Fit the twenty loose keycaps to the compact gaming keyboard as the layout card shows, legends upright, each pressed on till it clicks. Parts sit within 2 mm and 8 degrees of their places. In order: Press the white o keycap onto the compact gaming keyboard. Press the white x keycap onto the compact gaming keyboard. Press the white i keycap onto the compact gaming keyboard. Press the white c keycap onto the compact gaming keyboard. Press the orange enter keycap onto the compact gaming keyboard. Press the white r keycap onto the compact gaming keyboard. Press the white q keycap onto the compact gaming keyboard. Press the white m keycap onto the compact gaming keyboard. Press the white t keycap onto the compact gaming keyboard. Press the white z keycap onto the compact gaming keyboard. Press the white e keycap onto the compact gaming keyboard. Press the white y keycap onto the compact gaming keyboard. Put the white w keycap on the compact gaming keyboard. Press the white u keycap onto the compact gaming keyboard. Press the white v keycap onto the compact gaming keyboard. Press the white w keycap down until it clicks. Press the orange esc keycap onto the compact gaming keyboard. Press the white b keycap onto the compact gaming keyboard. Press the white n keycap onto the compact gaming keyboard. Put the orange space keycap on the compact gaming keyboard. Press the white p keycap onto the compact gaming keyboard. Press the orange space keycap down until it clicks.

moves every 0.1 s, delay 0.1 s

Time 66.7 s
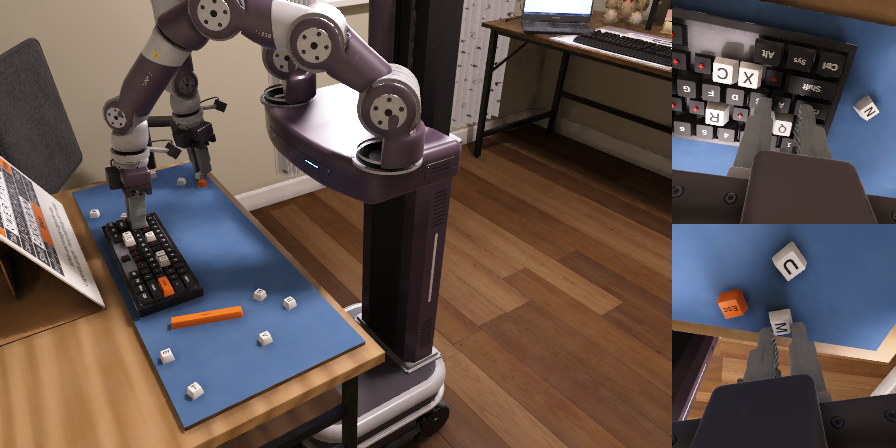C533 R416656552507599509418500557014e423530549 L398653485490599494448500585025e454547483

hold
R501497500 L502498499
R501487499500501499500 L505490493500499500500
R501476494500504498500 L509483485501499499500
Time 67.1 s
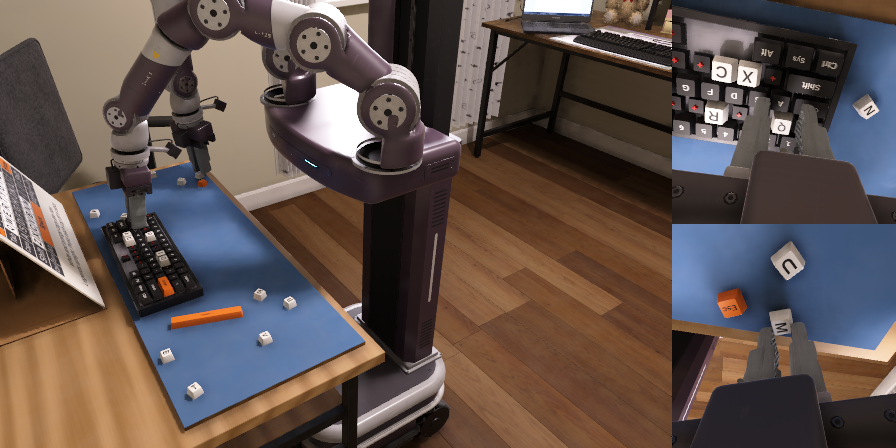C533 R416655552507599509418501557014e423530549 L398652485491599494448500586025e454547483

R500474476500514501500 L517486469502498498500
R498478457499524504500 L526494453502496498500
R498484446499530504500 L531499445503495497500
R498490443498532502500 L532499445503496497500
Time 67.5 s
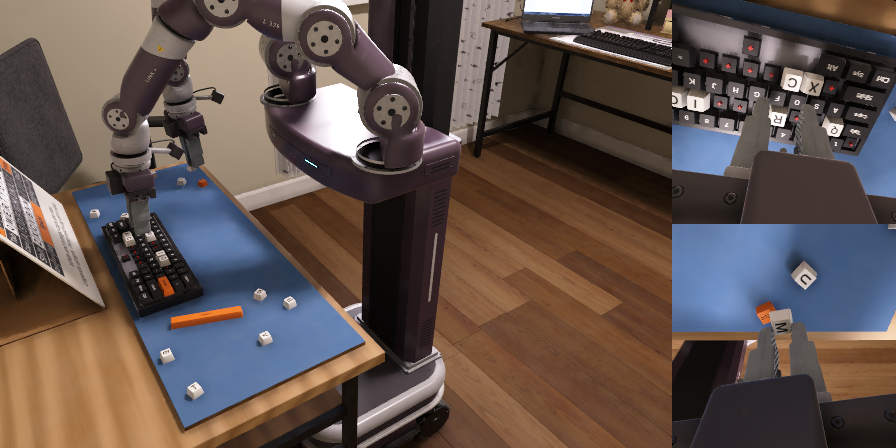C533 R415645540506600506434499575014e428522543 L406648470493600497445499583025e458541475

R498495442498533501500 L531499446502496496500
R497498442498533501500e504502484 L531500446502496496500e508493466
R497499442497533501500e504508472 L531500445502496496500e504496479
R497499441497533501500e501504484 L532500445502496496500e511499465
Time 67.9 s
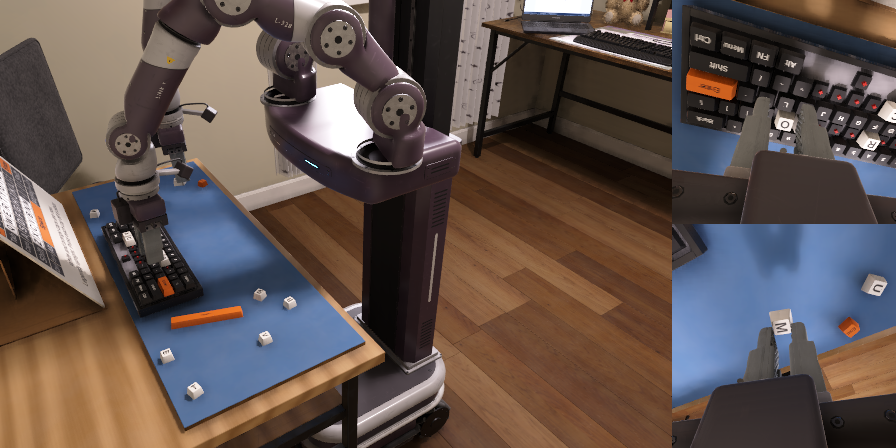C533 R413643516506600502476499597014e433522531 L418648447498600501440498580025e462537461

R498500441497533500500e502510472 L532500444502495497500e508501479
R498500441497533499500e501506483 L532500445502495497500e514503466
R497500440497533499500e501513472 L531499445502496496500e508503480
R497500441498533499500 L531500445501496496500e514509467
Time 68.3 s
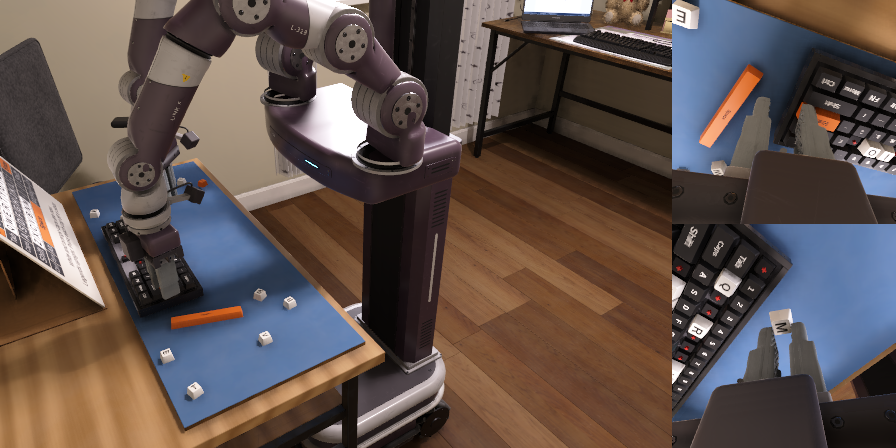C533 R412643492506600497524502597014e434526520 L430648424502600505435498576025e467536446

R497500441497533499500 L531500444501496496500e514511467
R498500441497533498500e501511486 L531502445502496496500e514513466
R498500442498533498500e502522475 L530504446501496497500
R497501445500531498500e501525473 L529507448499496498500
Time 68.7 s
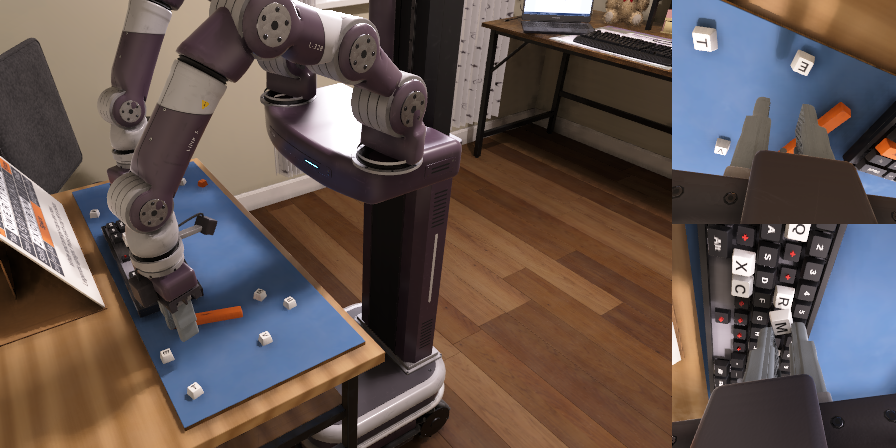C533 R410643467505600492566502575014e434533509 L442649401507599509430498572025e473540432

R498505458500524498500 L522510460498497499500
R499508474499515499500 L514510476498498500500
R500505488499508500500 L506506490499499500500
L502501498
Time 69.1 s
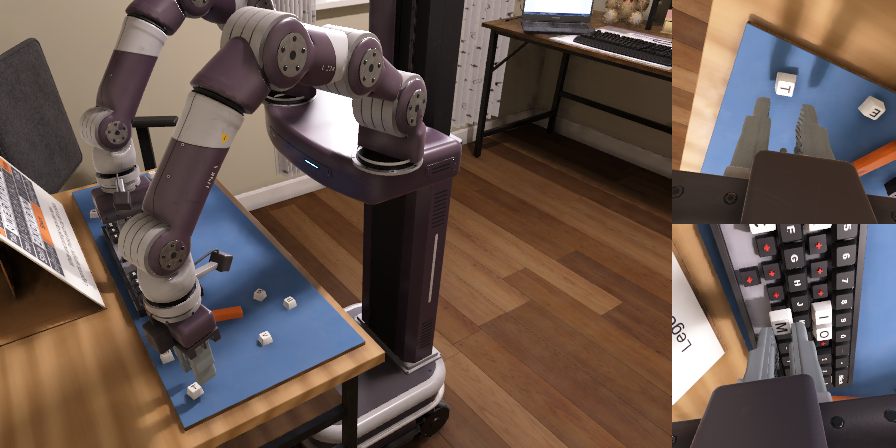C533 R409646451505600492585500553014e434542500 L450653386507599508427499569025e478547422

R500499501
hold
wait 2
R499500502 L499499502
hold
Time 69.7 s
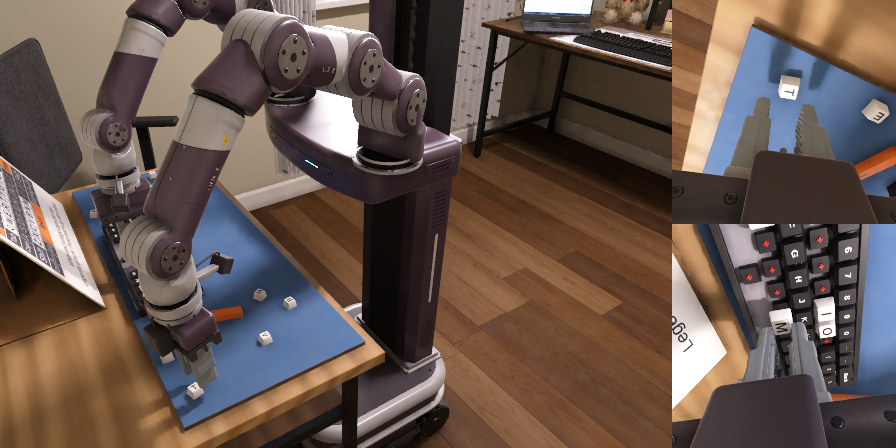C533 R409646451505600492586500551014e434543499 L450653386507599508427500569025e478547421

hold
hold
R501502501 L500503502
R501506501499500500500 L499506502500499500500
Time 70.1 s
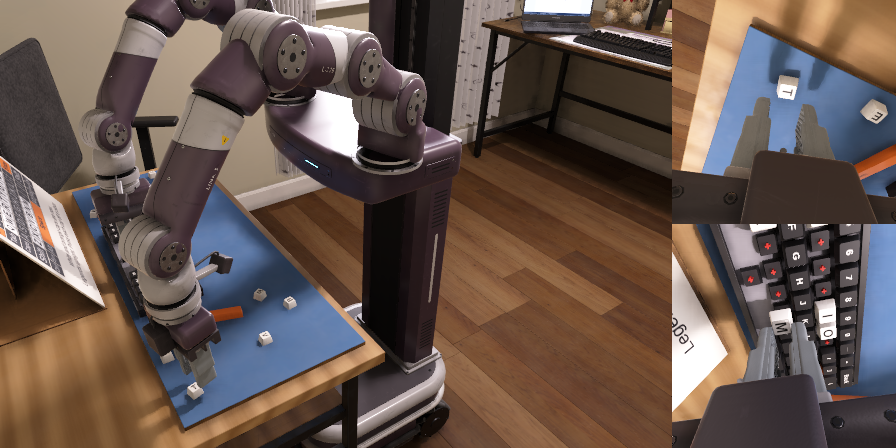C533 R409646451505600491586500551014e434543499 L450653386507599508427500569025e478548421

R501509501 L499508502
R501509501 L500507501
R500507501 L500505501
R500506502 L500503501
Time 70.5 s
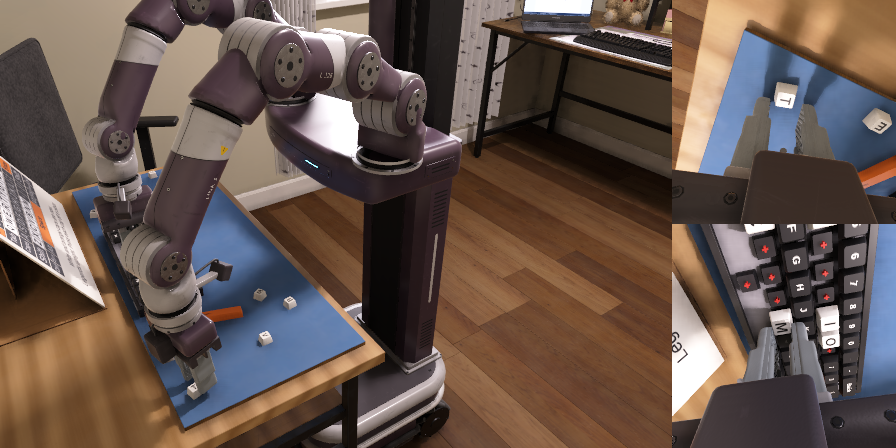C533 R409649451505599491586500551014e434545498 L450657386507599508427500568025e477550420

R500507502 L500502501
R500505502
R500502502 L500500500
R500499501500500500510 L500500501499500500487
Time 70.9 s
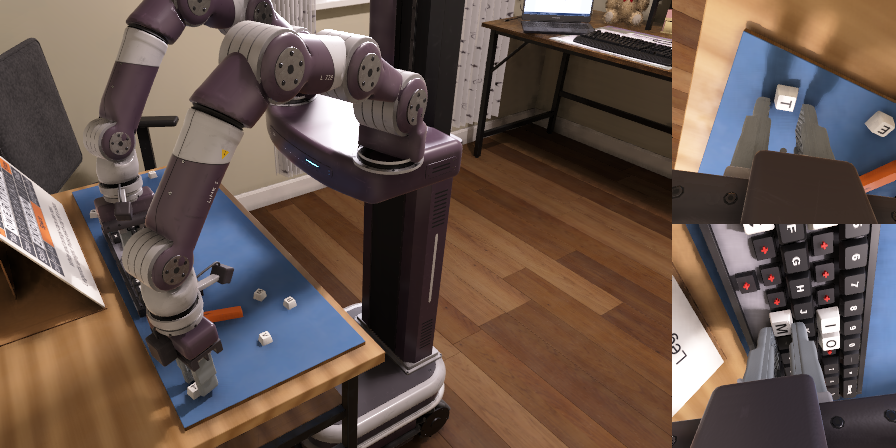C533 R409650451505599491586501551015e433545498 L450658386507599508427500568025e477551420

L500499501
hold
hold
R500497503 L500496502
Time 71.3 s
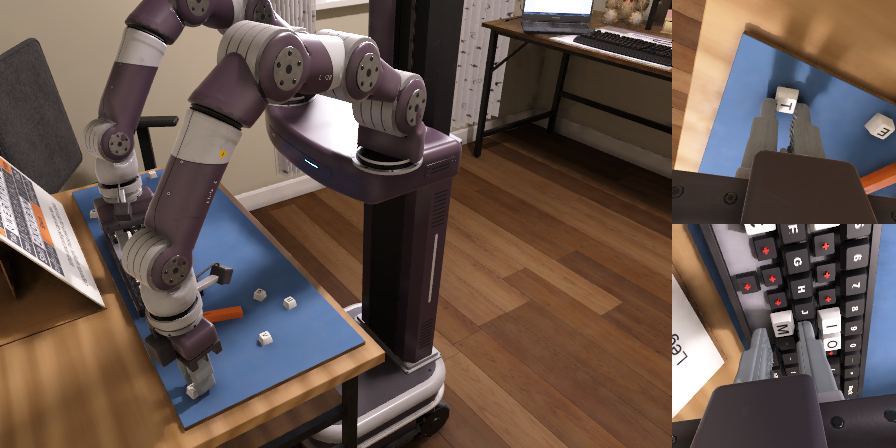C533 R409650451505599491586501551025e434545498 L449658386507599507427500568015e477551420

R498491507 L500486503500501500500
R494485515501499501500 L497475508500505500500
R488486532502499501500 L489472524499515501500
R482493547503499502500 L481477541499525501500
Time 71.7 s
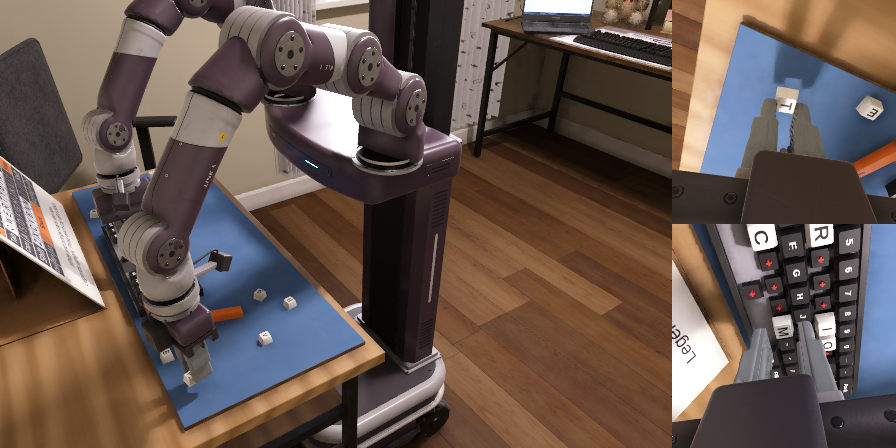C533 R407646455504600492585501552025e434542500 L448652388507600507431500572015e477547422

R478498554504500502500 L476484551499531501500
R478499555504500502500 L475491553499534501500
R478499555505499502500 L474495553499535501500
R478499554505499503500 L475498554500535501500
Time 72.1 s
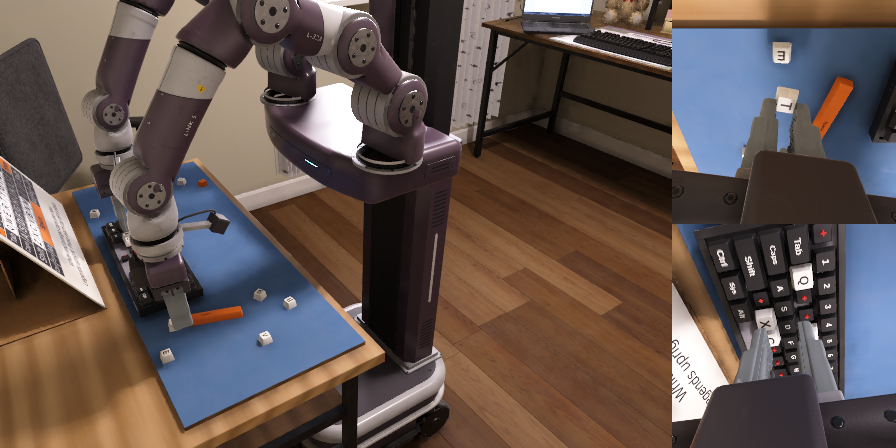C533 R398645478502600496585501552025e429536510 L439646409507600501470501595015e473537436

R479500554505499503500 L474499554500534500500
R479499555504500503500 L474500554499534500500
R478499555504500503500 L474500554499535500500
R478500555505499502500 L475499554499535499500
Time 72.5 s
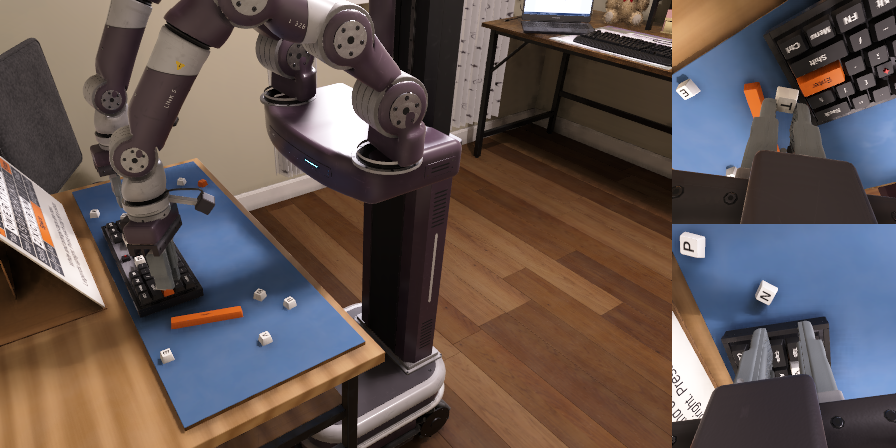C533 R389645500498600501585501553025e424532521 L428646431506600496519503598015e467535450

R478501554505499502500 L475499554499534498500
R478502554505500503500 L474500554499534498500
R479504553 L474501554500535498500
R481507550502499501500 L476501552501533498500
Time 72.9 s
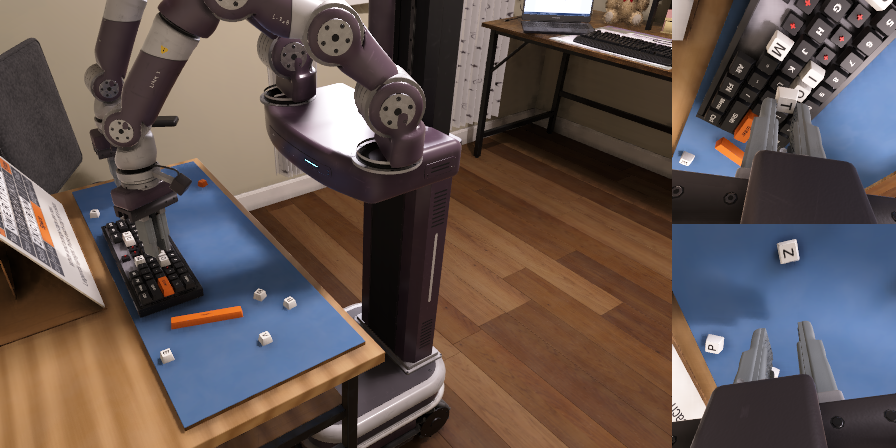C533 R380646523495600507584500554025e419532532 L418645454506599491564503577015e461536464

R486509539 L482505540502525498500
R491510524 L489508525502516499500
R496506510 L496507511502508500500
R499501503
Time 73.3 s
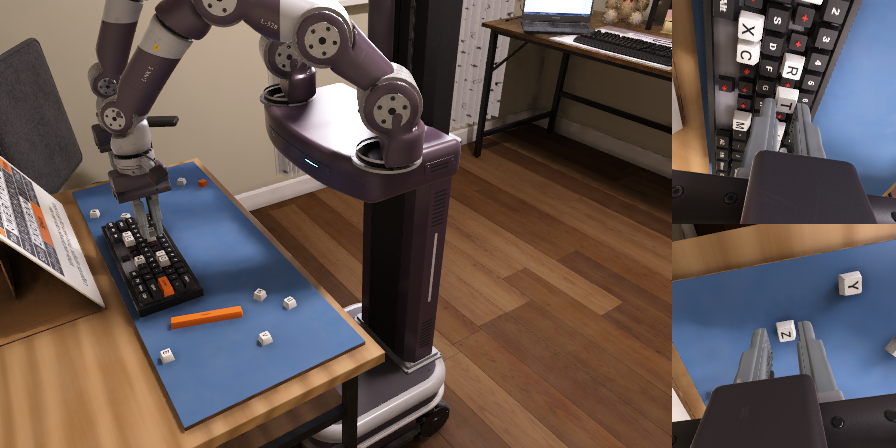C533 R375650537495600508584500555025e414534541 L411648469506599490585500552015e457540474

R501499500501500501500 L501499500
R501499500
hold
hold
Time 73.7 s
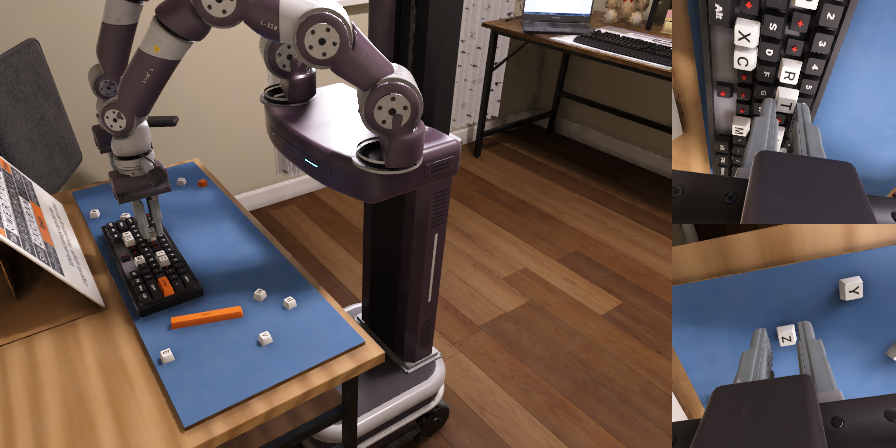C533 R375651538494599509584500555025e413535541 L411648469505599491586500551015e457540475

hold
R502499499 L502500499
L502500498
R502498499
hold
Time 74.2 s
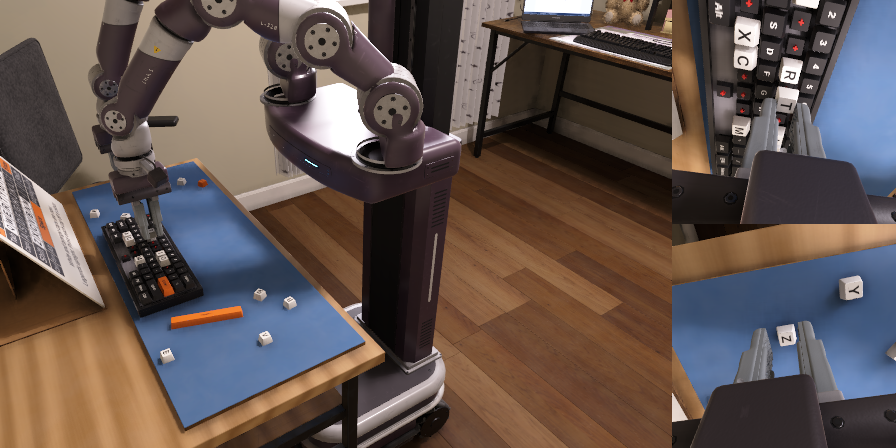C533 R375651538494599509584500555025e413535541 L411648468505599491586500552015e457540474

hold
hold
R501503500 L502503500
R500507501 L502507499500499501500
R500508501 L501509499
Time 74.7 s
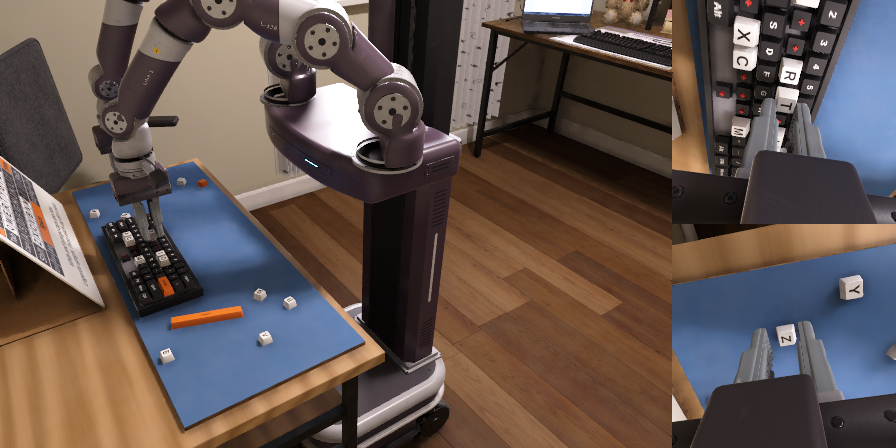C533 R375651538494599509584500555025e413535541 L411649468505599491586500552015e457541474

R501507500 L501509500
R501506500 L501508500
R501504500 L502506500
R501502500 L501505500
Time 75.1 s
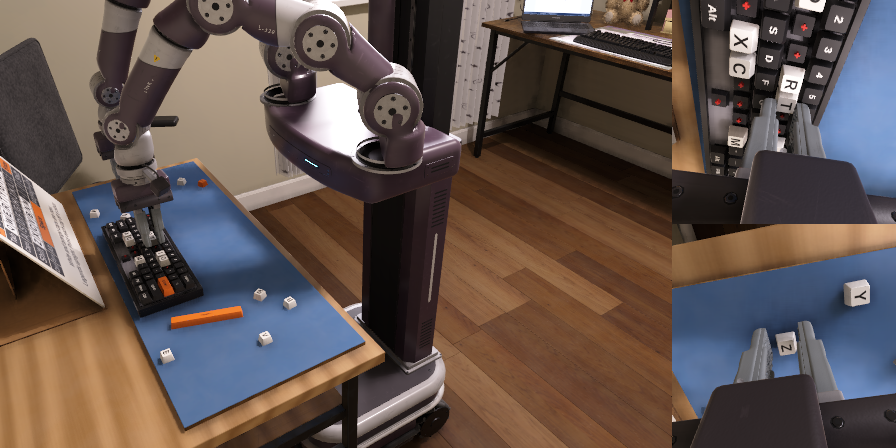C533 R375655538494599509584500555025e411538541 L411652468505600491585501552015e455543474

hold
R500500499 L501501500
R500500499500499500487 L501499500500500500510
L501498500
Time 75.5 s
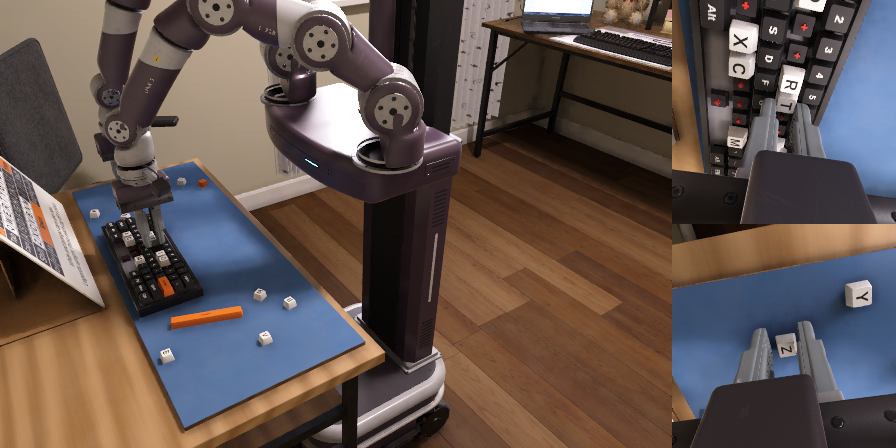C533 R374656538494599509584500555024e411538541 L411653468505600491585501552015e455543474

hold
hold
R502497500 L502498499
R502487499 L504491493
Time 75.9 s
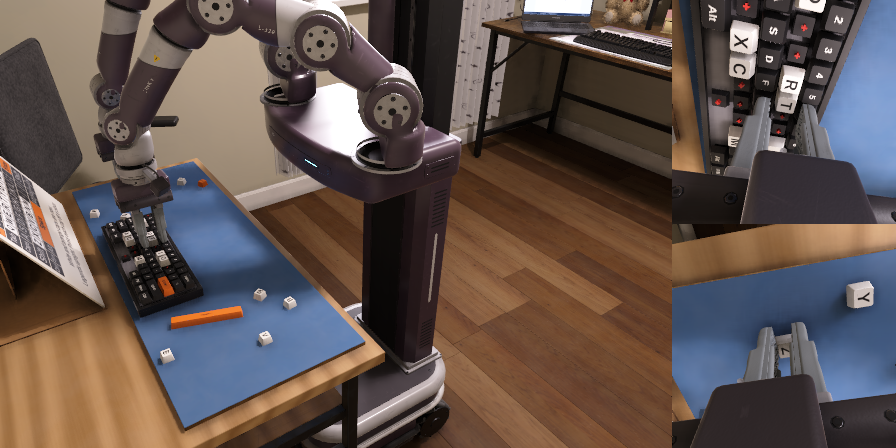C533 R374655538494599509583500555014e411538541 L411652468505599491585501552025e455543474

R502476495 L507484485501500501500
R507473479500501500500 L512487469503501502500
R513477463 L517494453504501503500
R515484453500501500500 L519498444505500503500
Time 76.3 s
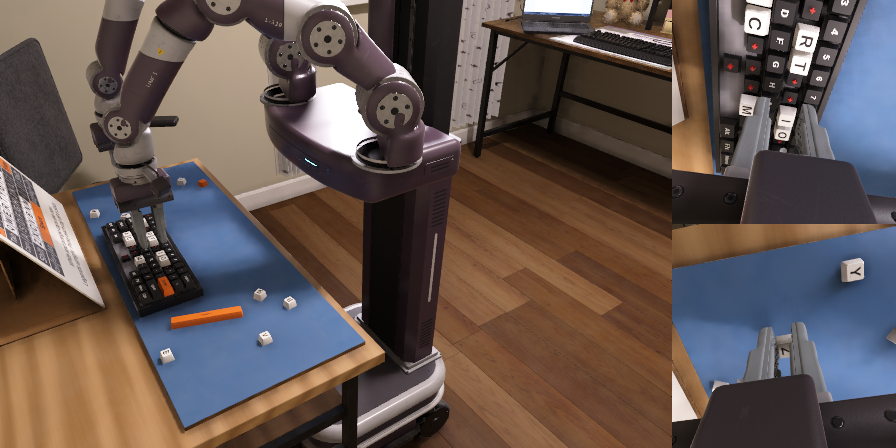C533 R375648534494599508584500555014e415533539 L414648462503600493586501552025e459538470

R516490450500501500500 L519499444505500503500
R517495449500501500500 L520500446504500502500
R517497449 L520499446504500503500
R516498449499501499500 L519498445504500503500
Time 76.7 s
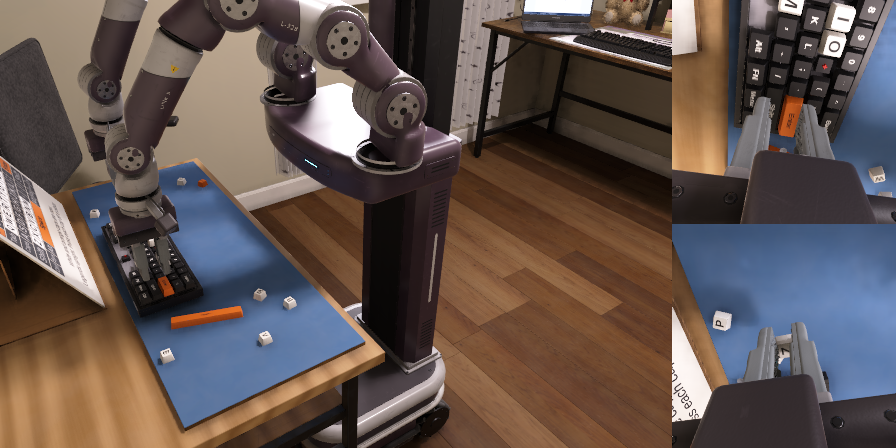C533 R382643511494599509584500554014e422531528 L422648436499600502586500552025e464537454

R517500449499502499500 L519500445504500503500
R517501449 L519503445503500502500
R516502451 L519507448502500501500
R512505463499501500500 L514510461
